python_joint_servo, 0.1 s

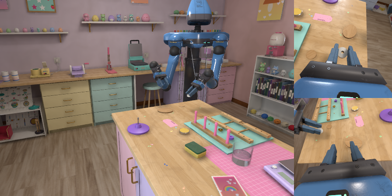R joints 34 22 123 49 -106 148, 554 -341 178, 70 40 -59, 48 -87 -1, 44. L joints -25 35 89 30 -82 148, 628 -158 127, 33 -70 -63, -90 -43 0, 30. Torso joints 511. Base. Camera 2075 -434 594, -94 -3 -33, -3 100 -1
right.servo_j([0.592, 0.379, 2.149, 0.847, -1.848, 2.586])
right.gripper.move(0.044)
left.servo_j([-0.429, 0.613, 1.560, 0.527, -1.439, 2.579])
left.gripper.move(0.030)
torso.move(0.511)
base.move(0.000, 0.000, 0.000)

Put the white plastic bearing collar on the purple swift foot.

right.servo_j([0.590, 0.380, 2.149, 0.845, -1.848, 2.588])
left.servo_j([-0.427, 0.613, 1.558, 0.529, -1.439, 2.578])
left.gripper.move(0.000)
base.move(0.008, -0.043, 0.108)
